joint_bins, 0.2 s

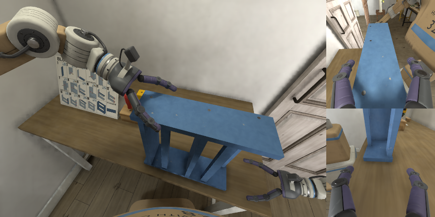R joints -21 60 -7 78 -57 44 86, 228 -356 46, 31 85 -42, 94 -34 0, 126, tips 0 -73 146, 0 72 147. L joints 91 29 -76 100 -50 36 160, 332 -18 382, -30 -81 -50, -94 35 0, 126, tips 0 73 146, 0 -72 147. Torso joints 566. Base. Camera 95 -5 634, 66 -2 -75, -4 -100 0

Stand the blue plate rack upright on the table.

150 132 103 104 123 142 116 255 128 128 128 128 128 128 126 120 127 125 130 121 130 255 128 128 128 128 128 128 128 128 128 128
